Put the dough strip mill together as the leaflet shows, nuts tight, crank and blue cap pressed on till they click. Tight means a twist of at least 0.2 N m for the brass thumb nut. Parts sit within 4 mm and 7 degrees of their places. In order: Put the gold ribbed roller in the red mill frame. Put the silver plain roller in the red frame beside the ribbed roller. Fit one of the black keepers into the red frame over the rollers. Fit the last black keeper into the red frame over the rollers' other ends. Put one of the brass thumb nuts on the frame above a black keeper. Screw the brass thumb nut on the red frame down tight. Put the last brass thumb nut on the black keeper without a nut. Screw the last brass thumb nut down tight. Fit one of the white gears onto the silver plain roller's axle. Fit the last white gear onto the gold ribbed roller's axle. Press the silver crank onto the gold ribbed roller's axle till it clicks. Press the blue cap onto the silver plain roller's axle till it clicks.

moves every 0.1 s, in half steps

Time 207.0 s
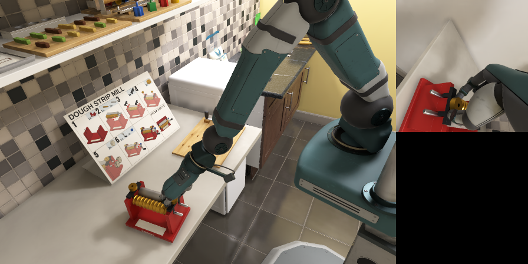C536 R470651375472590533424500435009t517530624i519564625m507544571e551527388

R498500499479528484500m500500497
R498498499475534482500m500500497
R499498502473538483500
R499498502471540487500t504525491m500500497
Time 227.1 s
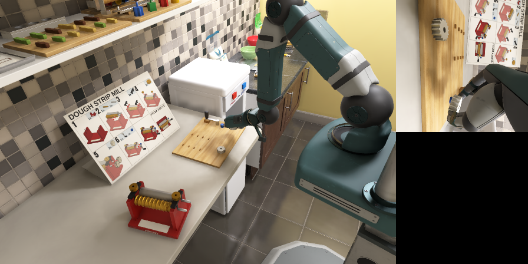C536 R523668484502574567401491512014t515526624i516566625m507544568e555543446

R462474410433530531500
R459482407430536529500m500500497
R457488406430540528500
R459494407432544524500
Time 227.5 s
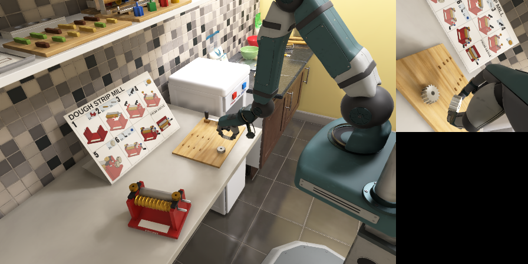C536 R515666462495597522412485545014t515526624i516566625m507544565e557532433

R461496407433546522500m500501498
R461496407436548519500
R464498405437550518500
R467500404441550515500
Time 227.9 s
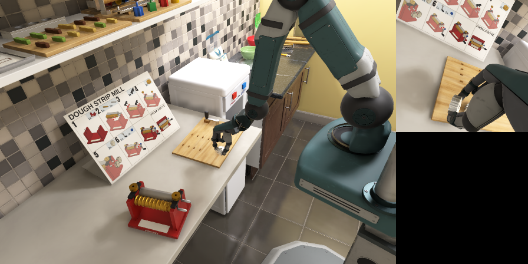C536 R507665441481596479436504577015t515526624i516566625m507545563e555529423

R468500402441552513500
R471498399445552510500
R475498396446550508500
R476498393448550507500
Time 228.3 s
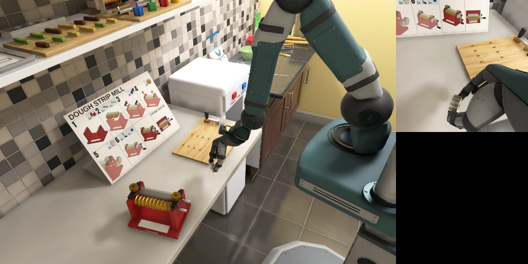C536 R500664418462580453467535588015t515526624i516566625m507545563e552528414

R477498391449550505500
R480496390450548504500
R480494390453548503500
R479494392453548503500
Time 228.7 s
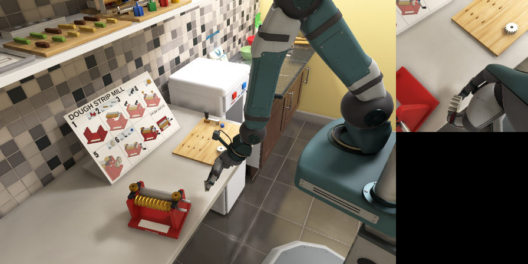C536 R495663395441560446497565576015t515526624i516566625m507545563e549528401

R476492393453548503500
R471492410457544503500
R465494436467536500500
R470498464479522502500t503522494i502481494
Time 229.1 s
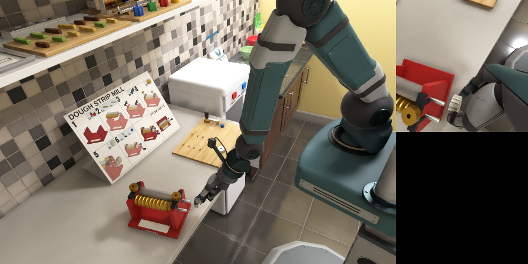C536 R488661379425544451515584553015t515526624i516566625m507545563e548529390

R485498484
hold
R501498498500500500500
hold
hold
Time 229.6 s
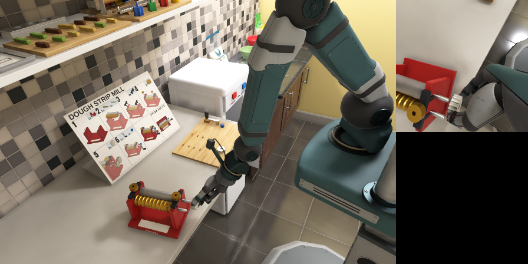C536 R487661378424543452516585551014t516526624i515566625m507545563e548530389

R491502505503498499500
R485502509
R485502509
R489502506
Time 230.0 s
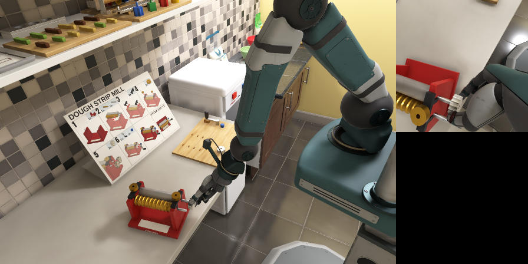C536 R484661379424544452516584552014t516526624i515566625m507545563e547530390

hold
R497500503500500500500
hold
R497498501
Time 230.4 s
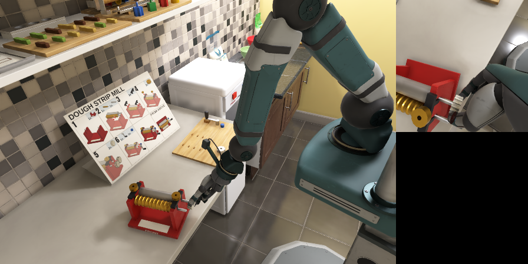C536 R484661379424544452516584552014t514526624i515566625m507545563e546531390

hold
R499500502
R504500502
R502498501
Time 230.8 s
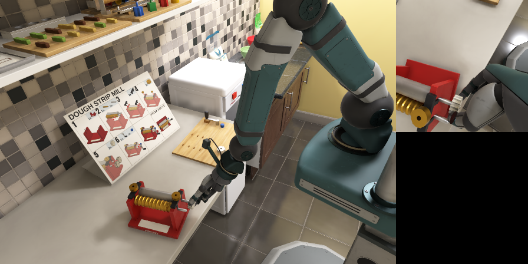C536 R484661379424544452516584552014t515526624i515566625m507545563e547530390

R500496500
R499498497
R500500496
R498502495
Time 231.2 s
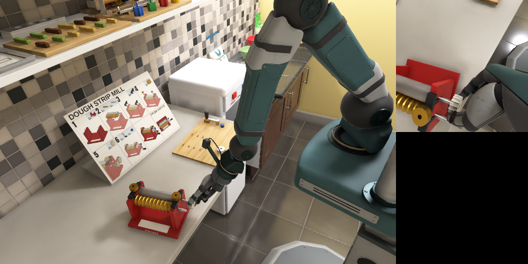C536 R484661379424544452516584552014t516526624i515566625m507545563e547530390

hold
R500504500
hold
R501504503
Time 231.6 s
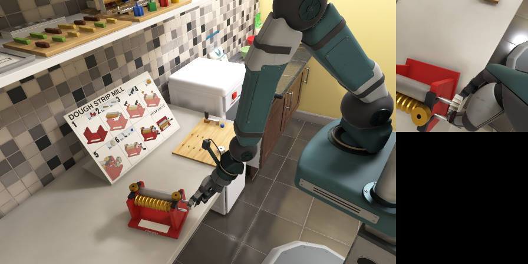C536 R484662379424544452516584552014t516526624i515566625m507545563e546531390

R500502504
R500500504
R500498504
R499496502
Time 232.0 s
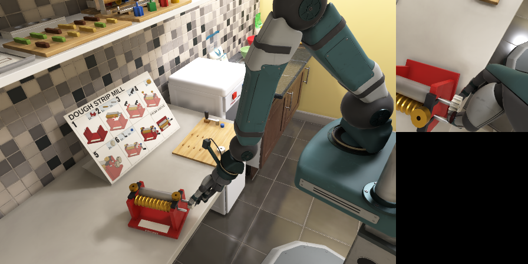C536 R484661380424544452516584552014t516526624i515566625m507545563e547531390

hold
R499500497
R498502499
R496502498
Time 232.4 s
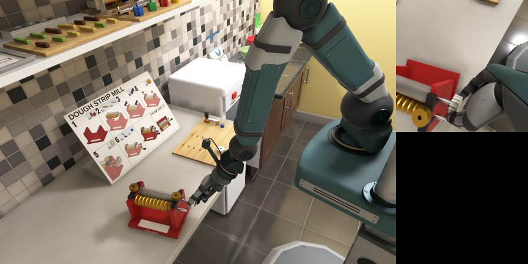C536 R484661379424544452516584552014t516526624i515566625m507545563e547530390

hold
hold
R499500502
hold
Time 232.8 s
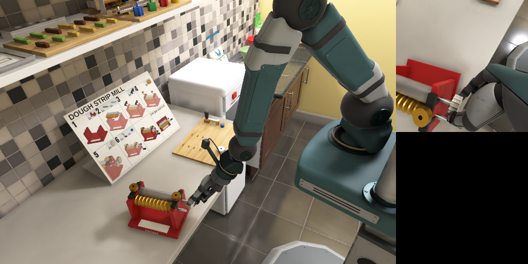C536 R484661379424544452516584552015t516526624i515566625m507545563e546531390

hold
R490500502500502500500
R480500506
R475500506500502500500
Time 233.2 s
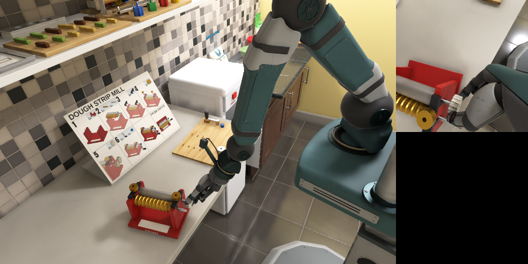C536 R482661380424544453516584552015t516526624i515566625m507545563e546531390

R477500507500502500500t501521494
R485502504
hold
hold
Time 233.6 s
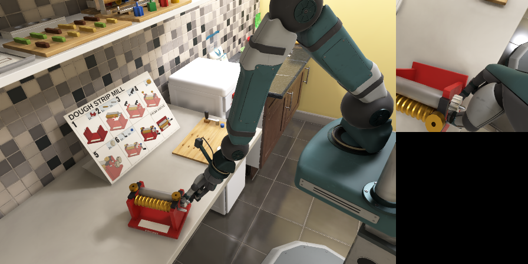C536 R479661381423544453517584552015t515526624i515566625m507545563e545532391

Rt501516496i502485496
Rt501506499i501495499
Rt500499500i500501500
Rt500497500i500503500
Rt500496500i500505500
Rt500494500i500508500m500499505
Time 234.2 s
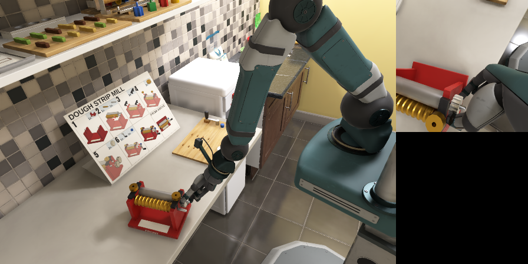C536 R478661381423544453517584552020t515522625i515569625m507545563e545532391

Rt500496500i500506500m500498507
Rt500498500i500503500m500498507
R502498501m500500506
R514494498
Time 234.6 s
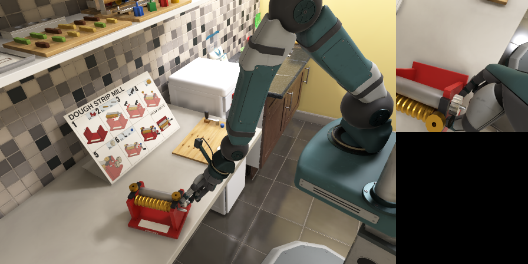C536 R478661381423544453517584552025t515519625i515575625m507542571e545532391

R525488494500498500500m499501503
R523474497502496501500
R518464508506492501500
R520470538519478502500
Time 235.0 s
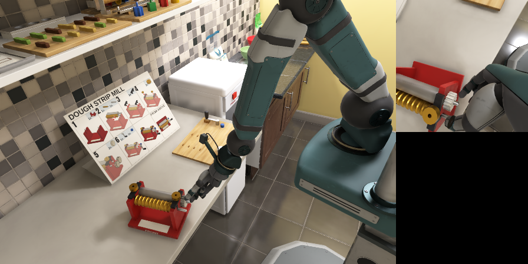C536 R483656381425545452515583554026t515519625i515575625m506543574e551527391

R526486569533464504500
R530498588544456505500
R528504598549452503500
R529506601551450499500
